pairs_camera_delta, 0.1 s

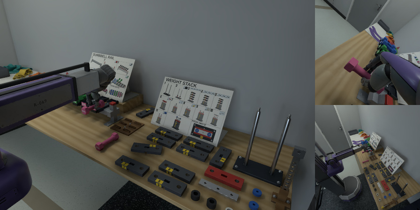R -352 6 1132, -2 91 41, -84 -24 49, 17, tips 15 31 122, 23 63 123, 6 63 123, -8 29 65, -17 31 56. Base. Camera 630, 2 -91 -41

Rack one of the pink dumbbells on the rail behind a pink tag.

position x=+11 y=-38 z=+49 rotation rx=+0.0 ry=+0.1 rz=+0.0 grip=-15 thumb thumb_x=+2 thumb_y=+19 thumb_z=-7 index index_x=-1 index_y=-8 index_z=-2 middle middle_x=-1 middle_y=-9 middle_z=-4 ring ring_x=+0 ring_y=+0 ring_z=-1 little little_x=+1 little_y=-1 little_z=+1 | base forward=+0 left=+0 turn_left=+0.0
